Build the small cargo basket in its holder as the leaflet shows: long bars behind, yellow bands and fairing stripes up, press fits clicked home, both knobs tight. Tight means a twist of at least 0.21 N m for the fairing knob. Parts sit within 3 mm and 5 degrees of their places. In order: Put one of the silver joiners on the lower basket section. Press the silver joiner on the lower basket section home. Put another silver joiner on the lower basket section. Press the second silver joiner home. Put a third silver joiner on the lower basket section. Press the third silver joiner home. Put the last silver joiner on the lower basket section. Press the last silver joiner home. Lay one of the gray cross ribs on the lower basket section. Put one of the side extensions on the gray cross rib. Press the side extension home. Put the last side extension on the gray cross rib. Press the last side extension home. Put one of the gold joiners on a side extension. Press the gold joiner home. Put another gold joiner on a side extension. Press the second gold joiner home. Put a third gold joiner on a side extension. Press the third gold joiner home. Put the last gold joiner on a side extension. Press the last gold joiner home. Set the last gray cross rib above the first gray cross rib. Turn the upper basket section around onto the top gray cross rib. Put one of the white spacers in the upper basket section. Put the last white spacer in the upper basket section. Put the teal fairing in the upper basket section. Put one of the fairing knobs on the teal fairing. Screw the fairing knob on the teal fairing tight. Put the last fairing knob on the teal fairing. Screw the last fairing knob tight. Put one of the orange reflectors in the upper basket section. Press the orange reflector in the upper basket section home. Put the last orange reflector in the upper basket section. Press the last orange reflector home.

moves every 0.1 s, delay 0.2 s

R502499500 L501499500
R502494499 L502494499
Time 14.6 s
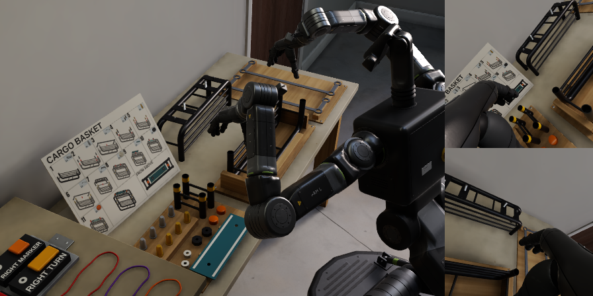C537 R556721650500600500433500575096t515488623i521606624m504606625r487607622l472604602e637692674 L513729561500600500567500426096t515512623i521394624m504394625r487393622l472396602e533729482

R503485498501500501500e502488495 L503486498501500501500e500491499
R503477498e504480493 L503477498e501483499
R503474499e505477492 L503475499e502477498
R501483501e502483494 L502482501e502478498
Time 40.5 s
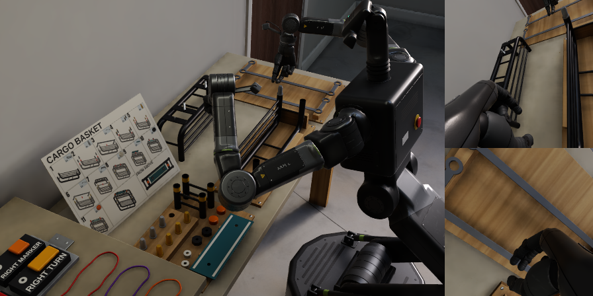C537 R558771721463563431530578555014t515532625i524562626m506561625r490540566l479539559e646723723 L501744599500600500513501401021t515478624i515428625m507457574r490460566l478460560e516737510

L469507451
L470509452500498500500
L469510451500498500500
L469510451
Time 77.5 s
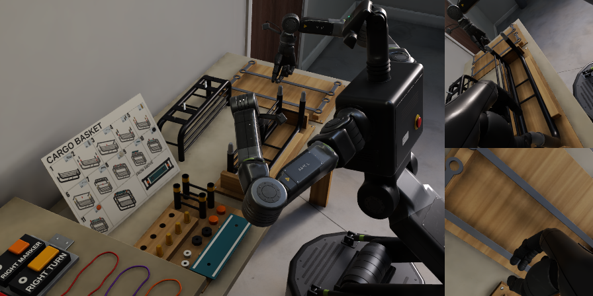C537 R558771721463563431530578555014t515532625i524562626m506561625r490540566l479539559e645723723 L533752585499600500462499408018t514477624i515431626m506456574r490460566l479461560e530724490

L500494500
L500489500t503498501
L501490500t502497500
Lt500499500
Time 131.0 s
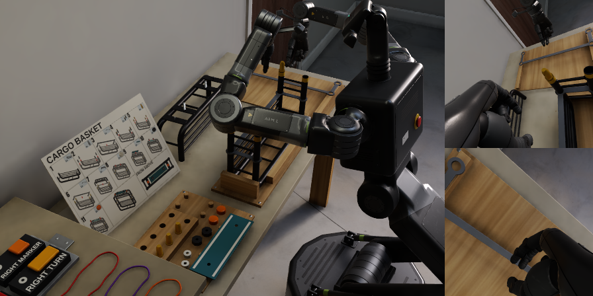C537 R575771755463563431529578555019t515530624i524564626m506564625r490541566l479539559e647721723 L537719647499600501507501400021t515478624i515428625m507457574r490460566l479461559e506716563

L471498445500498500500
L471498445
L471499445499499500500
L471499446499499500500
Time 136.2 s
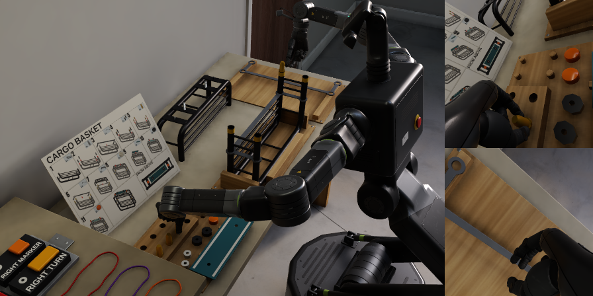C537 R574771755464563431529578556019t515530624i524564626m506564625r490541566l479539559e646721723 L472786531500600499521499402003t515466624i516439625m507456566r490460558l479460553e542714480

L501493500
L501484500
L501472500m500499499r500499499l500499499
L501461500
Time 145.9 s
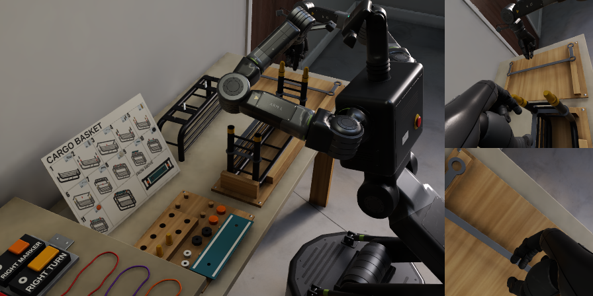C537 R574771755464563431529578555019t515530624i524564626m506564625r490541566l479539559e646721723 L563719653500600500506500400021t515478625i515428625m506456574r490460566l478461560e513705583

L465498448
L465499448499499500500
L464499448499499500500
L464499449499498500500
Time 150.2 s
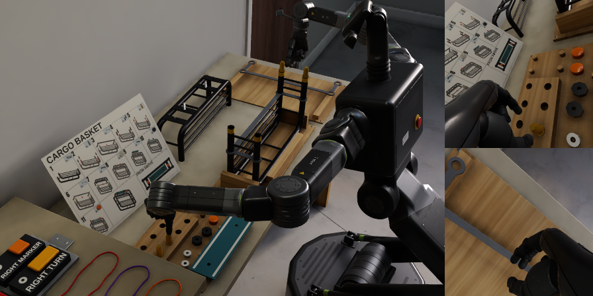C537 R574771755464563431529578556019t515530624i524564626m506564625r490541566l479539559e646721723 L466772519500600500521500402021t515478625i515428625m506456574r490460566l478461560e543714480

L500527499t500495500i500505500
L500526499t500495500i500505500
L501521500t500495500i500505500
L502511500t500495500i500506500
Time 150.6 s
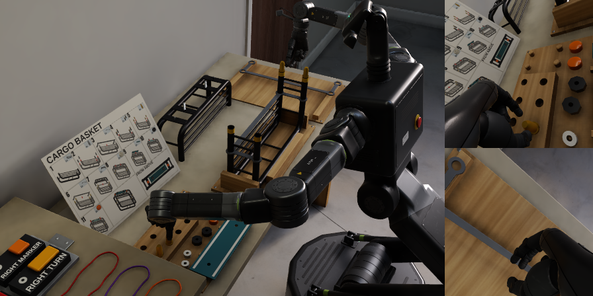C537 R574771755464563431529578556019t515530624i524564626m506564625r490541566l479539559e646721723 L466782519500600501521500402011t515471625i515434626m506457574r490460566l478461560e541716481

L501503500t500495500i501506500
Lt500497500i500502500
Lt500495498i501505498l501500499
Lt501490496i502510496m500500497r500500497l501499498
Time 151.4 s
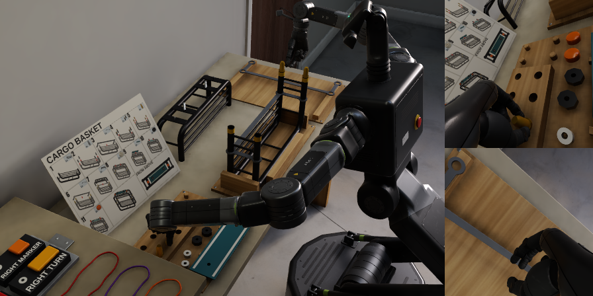C537 R574771755464563431529578556019t515530624i524564626m506564625r490541566l479539559e646721723 L466786519500600501521500402003t515466624i516440625m506456571r490460563l479461557e541716481

L502455501m500500497r500500497l500500498
L503450504500501500500m500500497r500499497l500500498
L505451507
L510452515500502500500m500500497r500499498l500499498
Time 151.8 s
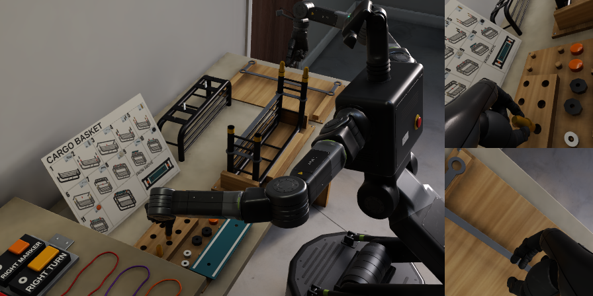C537 R574771755464563431529578556019t515530624i524564626m506564625r490541566l479539559e646721723 L467772520500600501521501402003t515466624i516440625m507456568r490460560l479461554e543714480

L515455523500502500500
L522460532500502500500m500500497r500499498
L526465539500502500500
L529470545500503499500t502488496m500499498r500499499l500499499
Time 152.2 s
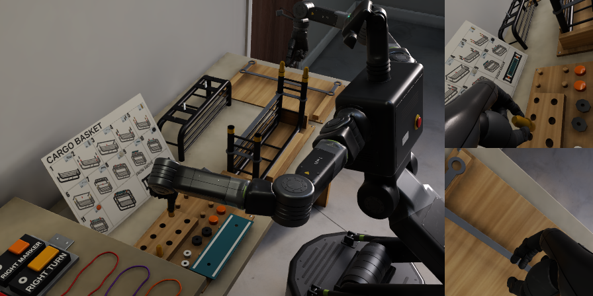C537 R574771755464563431529578556019t515530624i524564626m506564625r490541566l479539559e646721723 L471754526500600500518500402003t515466624i516440625m507456565r490459558l479460552e545712479

L530475547500503499500
L530476548500503500500
L530477547501503500500r499499499
L530476547501503500500
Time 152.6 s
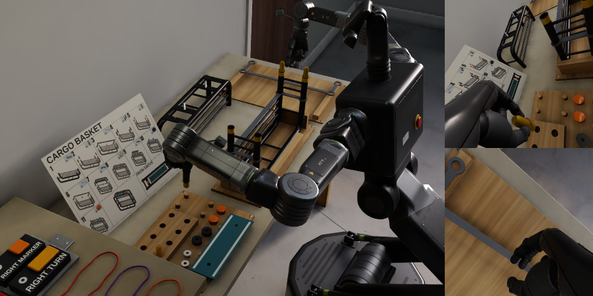C537 R574771755464563431529578556019t515530624i524564626m506564625r490541566l479539559e646721723 L482743544500600500515500401004t515466624i516440625m507455563r490458557l478459551e544712479

L531477547501504500500
L530476547500504500500
L530476547500503500500
L530476547500503500500e461515536
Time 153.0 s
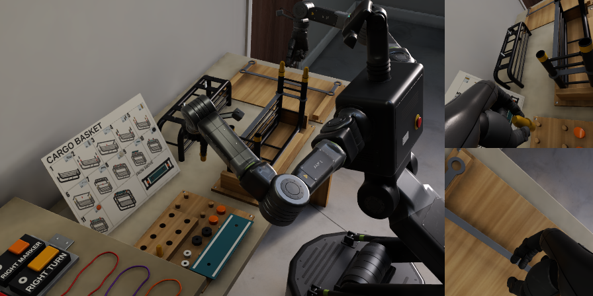C537 R574771755464563431529578556019t515530624i524564626m506564625r490541566l479539559e646721723 L494734562500600500510500401004t515466624i516440625m507455563r490457556l478459551e536718485

L530477546500503500500
L529480544500503500500
L526486539500503499500
L518500526
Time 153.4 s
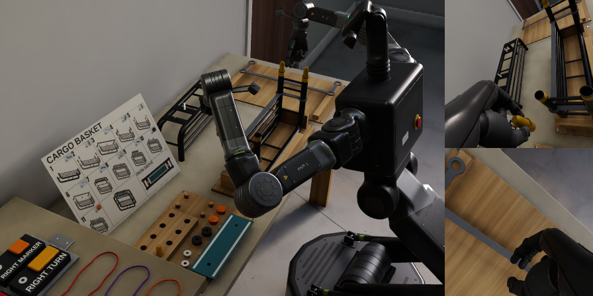C537 R574771755464563431529578556019t515530624i524564626m506564625r490541566l479539559e646721723 L505725581499600500506500400004t515466624i516440625m507455563r490457556l478459551e521722500

L510512513501501500500
L503513503
hold
hold
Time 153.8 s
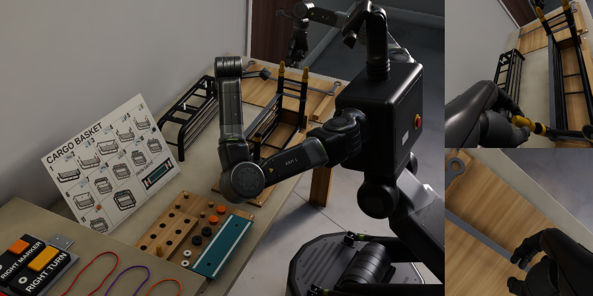C537 R574771755464563431529578555019t515530624i524564626m506564625r490541566l479539559e646721723 L511725591500600499504499400004t515466624i516440625m507455563r490457556l478459551e517724506

hold
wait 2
L501499498
L500500498
L500500498
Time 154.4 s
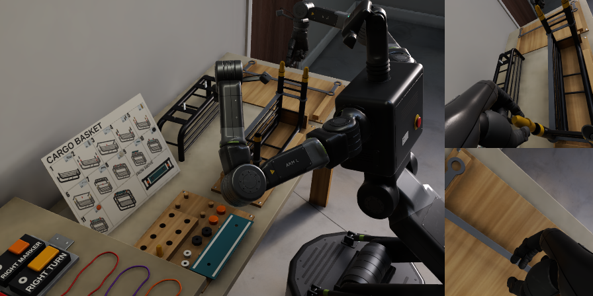C537 R574771755464563431529578555019t515530624i524564626m506564625r490541566l479539559e646721723 L511726591500600500504500400004t515466624i516440625m507455563r490457556l478459551e518724505

hold
hold
hold
L501502499502500500500
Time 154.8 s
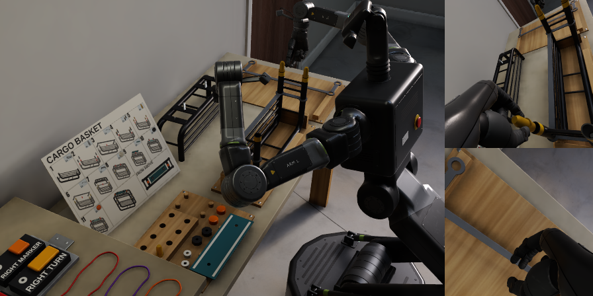C537 R574771755464563431529578555019t515530624i524564626m506564625r490541566l479539559e646721723 L511727590500600500504500400004t515466624i516440625m507455563r490457556l478459551e518724504

L502505498503500500500
L502508498503500500500
L501510498
L500512499
L501512499
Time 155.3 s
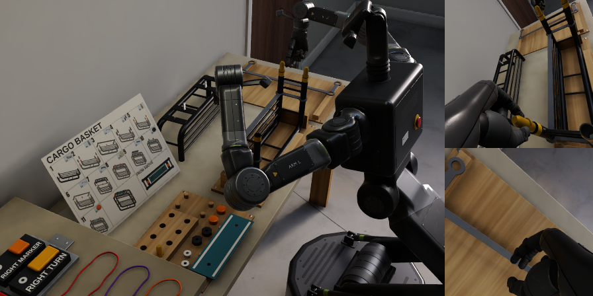C537 R574771755464563431529578555019t515530624i524564626m506564625r490541566l479539559e646721723 L512729590500600503504503400004t515466624i516440625m507455563r490457556l478459551e521725500

L501508499
hold
hold
hold
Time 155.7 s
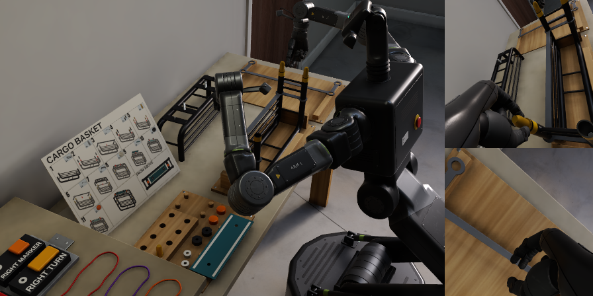C537 R574771755464563431529578555019t515530624i524564626m506564625r490541566l479539559e646721723 L511733590500600504504504400004t515466624i516440625m507455563r490457556l478459551e522725499

Lt502494498i501506498
Lt499500500i500501500
Lt500501500i500499500
Lt500502500i500499500
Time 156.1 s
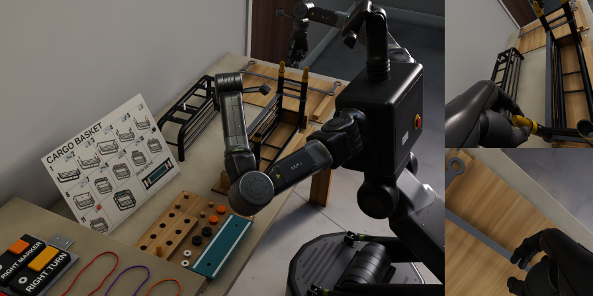C537 R574771755464563431529578555019t515530624i524564626m506564625r490541566l479539559e646721723 L511733590500600504504504400004t515466624i516439625m507455563r490457556l478459551e522725499

Lt501502500i500498500
Lt501503500i500498500
Lt500506500i500494500m500501504r500500503l500500502
Lr500501504l500501503
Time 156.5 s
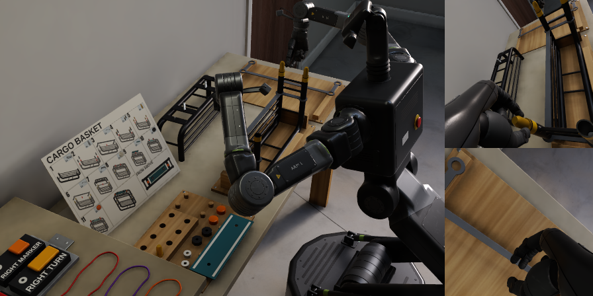C537 R575771755464563431529578555019t515530624i524564626m506564625r490541566l479539559e646721723 L512733590500600504504504400008t515469624i516437626m507455563r490457556l478459551e522725499

Lm500501509r500502507l501502506
hold
L501494499m499500506r500500503l500500503
L501486499499500500500t500501501r500500502l500500502
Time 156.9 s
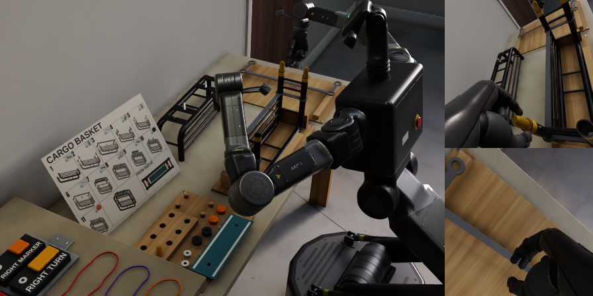C537 R574771755464563431529578555019t515530624i524564626m506564625r490541566l479539559e646721723 L512733590500600504504504400015t515474624i516431626m507457570r490459562l478460556e522725499

L501479502498500500500i499500500m500500502r500500502
L500475507497500500500t500501500m500500501
L500481511r500500502l501500501
L500494514
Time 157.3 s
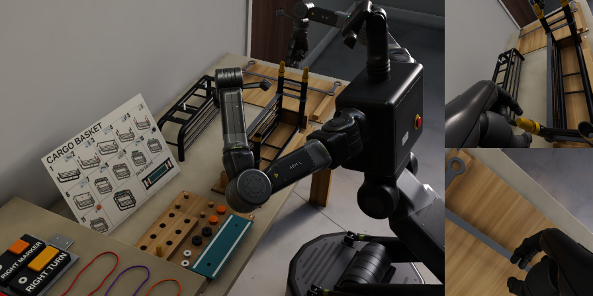C537 R574771755464563431529578555019t515530624i524564626m506564625r490541566l479539559e646721723 L512728591500600502504502400016t515475625i515431626m506457574r490459565l478461558e518725505

L500507512499500500500
L500514506
L501513501
hold
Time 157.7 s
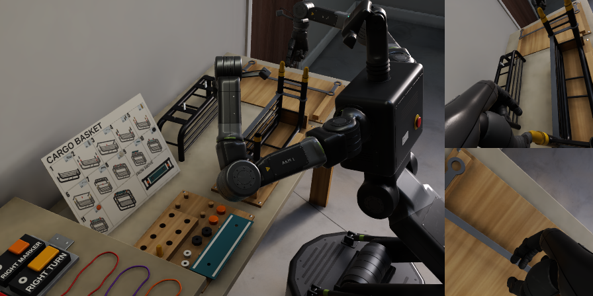C537 R574771755464563431529578555019t515530624i524564626m506564625r490541566l479539559e646721723 L511727596500600500504500400018t515476624i515431626m506457574r490459566l479461559e515725510

L500504500t502499501
L499493500t503498501
L500488500
L501489499
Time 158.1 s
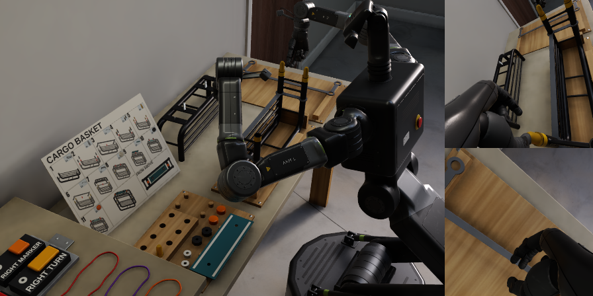C537 R575771755464563431529578555019t515530624i524564626m506564625r490541566l479539559e646722723 L511727596500600499504499400018t514477624i515431626m506457574r490459566l479461559e514725511

hold
Lt499501500
hold
L499498499t499503500i500499500
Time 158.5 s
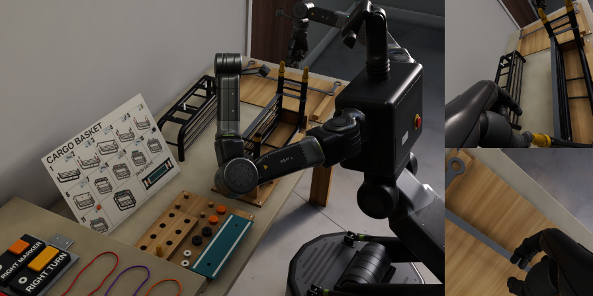C537 R575771755463563431529578555019t515530624i524564626m506564625r490541566l479539559e646721723 L511724596500600500504500400016t516474625i515431626m506457574r490459566l479461559e514724512

L498491496t500503500i500498500
L496486490
L489494477500499500500e510496481
L480508463500498500500
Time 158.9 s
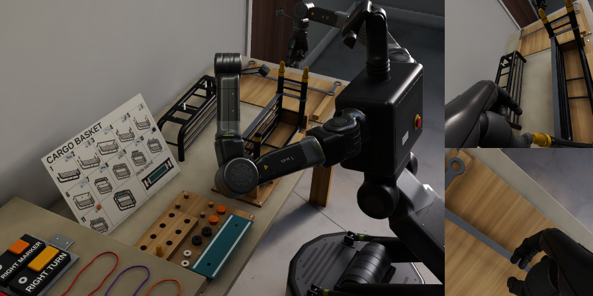C537 R574771755464563431529578555019t515530624i524564626m506564625r490541566l479539559e646721723 L511723595500600500504500400019t515477625i515430626m506457574r490459566l479461559e514724512

L475517454500497500500
L473519451500497500500
L473520451500497500500
L473520451500497500500
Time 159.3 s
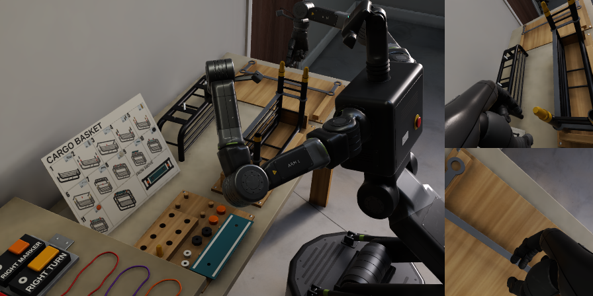C537 R575771755464563431529578555019t515530624i524564626m506564625r490541566l479539559e646721723 L503725581500600500506500400020t515478625i515429626m506457574r490459566l479461559e524723496

L474520452
L474519452500498501500
L473520452500497501500
L474519452500497500500
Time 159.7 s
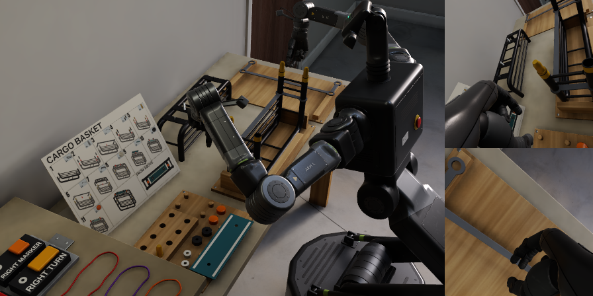C537 R574771755464563431529578555019t515530624i524564626m506564625r490541566l479539559e646721723 L492734562500600500510500400020t515478625i515429626m506457574r490459566l479461559e538717483

L474520452500497500500
L474520452500497500500
L474520452500497500500
L474519452499497500500
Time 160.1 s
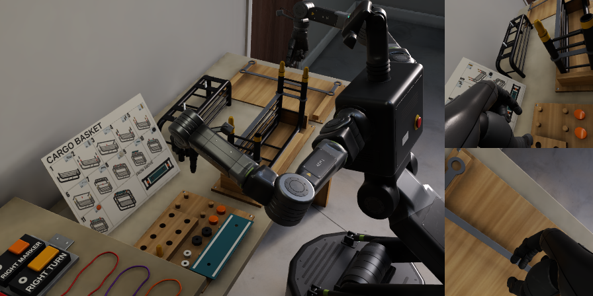C537 R574771755464563431529578555019t515530624i524564626m506564625r490541566l479539559e646721723 L481742543500600501514501401020t515478625i515429626m506457574r490459566l479461559e545712479

L474520452499497501500
L474520453
L476523456500498500500
L477529459500498500500
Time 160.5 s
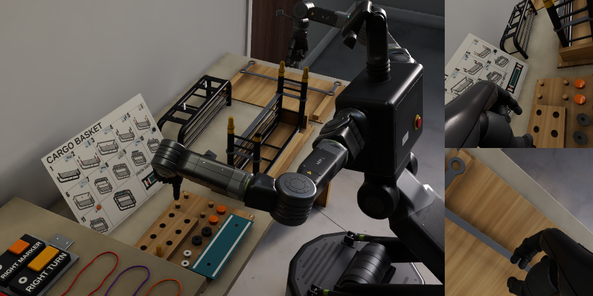C537 R574771755464563431529578555019t515530624i524564626m506564625r490541566l479539559e646721723 L470750524500600500518500402020t515478625i515429626m506457574r490459566l479461559e543713480

L483536469499498500500
L490538481
L496535492
L499527497
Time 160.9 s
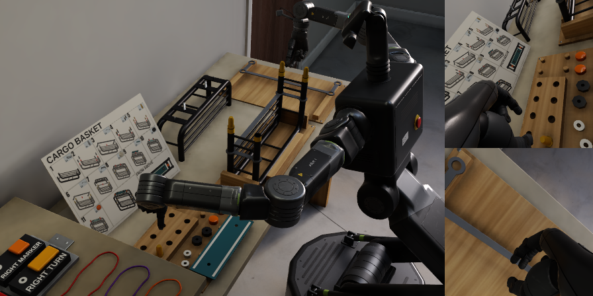C537 R574771754464563431529578556019t515530624i524564626m506564625r490541566l479539559e646721723 L461763510500600501520501402020t515478625i515429626m506457574r490459566l479461559e539717483

L501515500
hold
hold
L501498500
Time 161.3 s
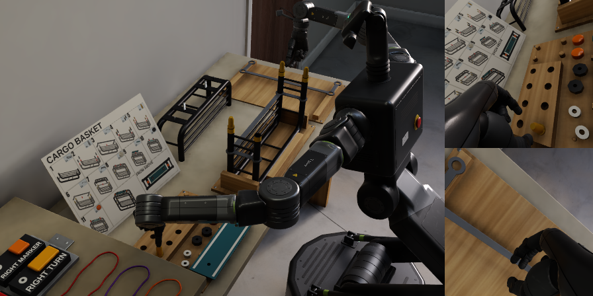C537 R574771755464563431529578556019t515530624i524564626m506564625r490541566l479539559e646721723 L460772508500600500520500402020t515478625i515429626m506457574r490459566l479461559e538718483

hold
L501503500t500494500i500507500
L501510501500499500500
L501518501t500494500i500507500
L501524501t500495500i501507500
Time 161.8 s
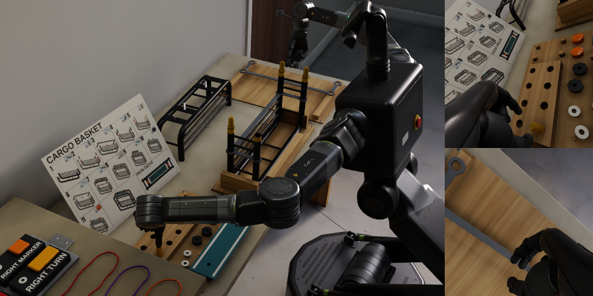C537 R574771755464563431529578556019t515530624i524564626m506564625r490541566l479539559e646721723 L460773508500600500520500402016t515475625i515432626m506457574r490459566l479461559e538718483

L500526500t500495500i501507500
L501523500t500496500i501507500
L501515499i500504500
Lt500495499i501507498r500500499
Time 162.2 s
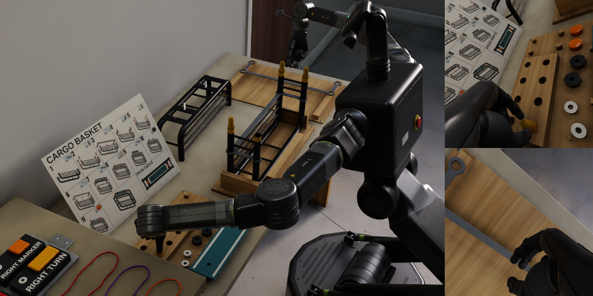C537 R574771755464563431529578556019t515530624i524564626m506564625r490541566l479539559e646721723 L460783508500600500521500402006t515469625i516440626m506457574r490459566l479461559e537720484

Lt501491497i502511496m500500497r500500497l500500498
L501500500t501487495i502514494
Lm500500497r500500497l501500497
Lm500500497r500500497
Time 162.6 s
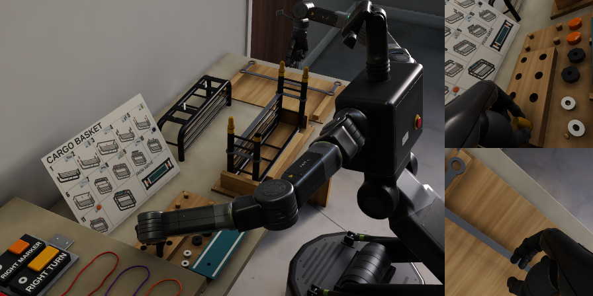C537 R574771755464563431529578556019t515530624i524564626m506564625r490541566l479539559e646721723 L460786508500600500521500402004t515468624i516441626m506456572r490459564l479461558e536721484

L501493500m500500497l501499498
L501483500m500500497r500500497l500500498
L501469500
L501457500m500500497r500499497l500500498
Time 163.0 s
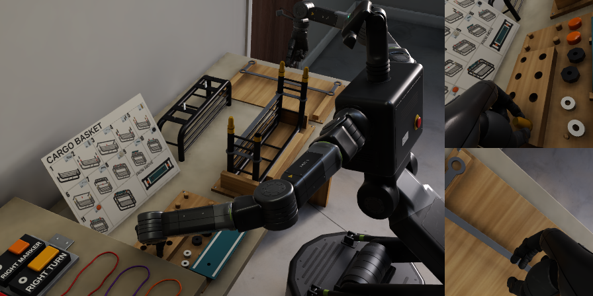C537 R574771755464563431529578556019t515530624i524564626m506564625r490541566l479539559e646721723 L460785508500600500521500402004t515468624i516442625m506456569r490459561l479460555e537720484

L503450502500502501500
L506449505500504500500m500500497r500499497l500499498
L512451511500505500500
L519454518500505500500m500499497r500499498l500499498
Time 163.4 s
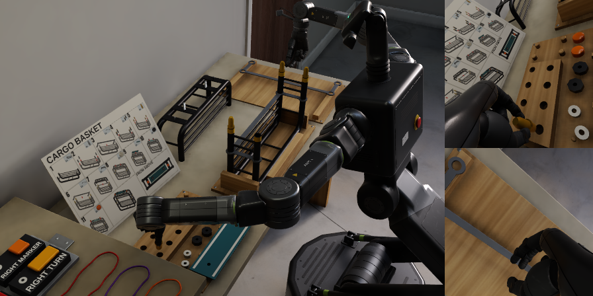C537 R574771755464563431529578556019t515530624i524564626m506564625r490541566l479539559e646721723 L461769509499600500520500402004t515468624i516442625m506456566r490459558l479460553e539717483

L527458526500505500500e514488491
L534465533500506500500e517488490
L538472538500507500500e519490490
L540477541501509499500
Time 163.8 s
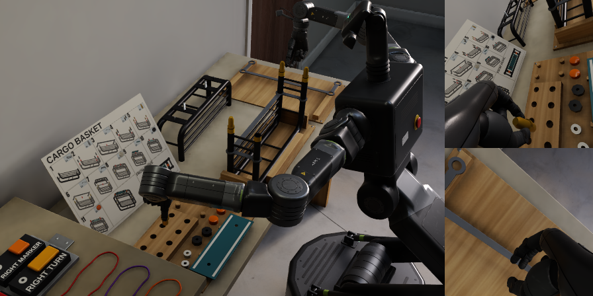C537 R574771755464563431529578556019t515530624i524564626m506564625r490541566l479539559e646721723 L469752517500600500513500401005t515468624i516442625m506455563r490458556l478459551e544712479

L541480541501510499500
L542480542501511499500
L542479542501511500500
L542479542501510500500
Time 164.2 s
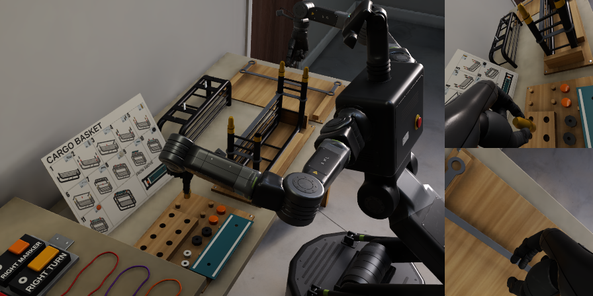C537 R574771755464563431529578555019t515530624i524564626m506564625r490541566l479539559e646721723 L484743532500600499501499400005t515468624i516442625m506455563r490458556l478459551e550709477

L542479542501510499500
L542479542500510499500
L541479542500511499500
L541480542501511500500
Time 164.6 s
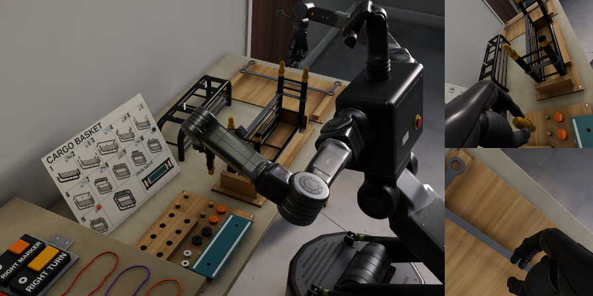C537 R574771755464563431529578556019t515530624i524564626m506564625r490541566l479539559e646721723 L501735549500600500486500401005t515468624i516442625m506455563r490458556l478459551e548710477

L541480541501510500500
L541480541501510500500
L540481540501510499500
L537485537500509499500
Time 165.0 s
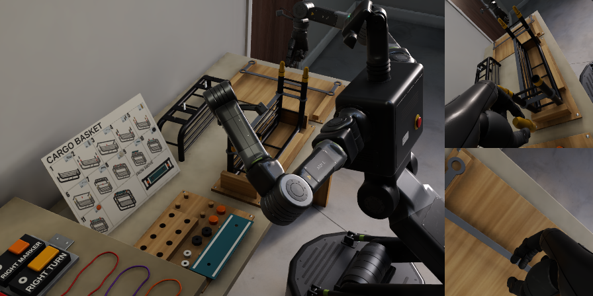C537 R574771755464563431529578556019t515530624i524564626m506564625r490541566l479539559e646721723 L517727565499600500473499404005t515468624i516442625m506455563r490458556l478459551e535718485

L529494528500506499500
L517508516500504500500
L508514506
hold
